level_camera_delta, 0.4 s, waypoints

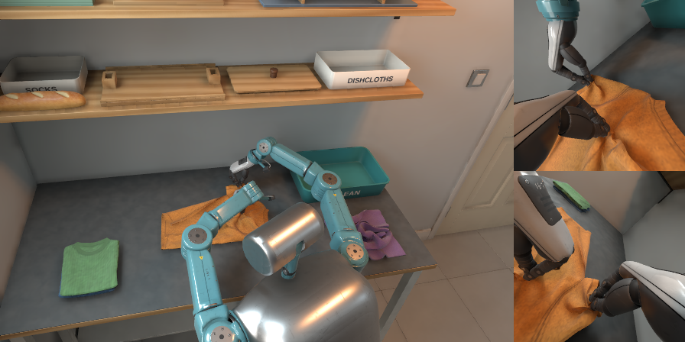R -5 1086 1202, 0 100 1, -100 0 -1, 0, tips 13 42 124, 22 47 125, 2 50 125. L 15 1121 1081, 1 100 0, 41 -1 -91, 0, tips 13 -47 124, 22 -48 125, 3 -47 126. Base. Camera 1950, 4 64 77, 100 -7 0

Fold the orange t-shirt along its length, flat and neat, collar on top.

R500500500t507534482i496477488m504489494 L501500505500500500500t507465481i496523487m502513492 B500500500
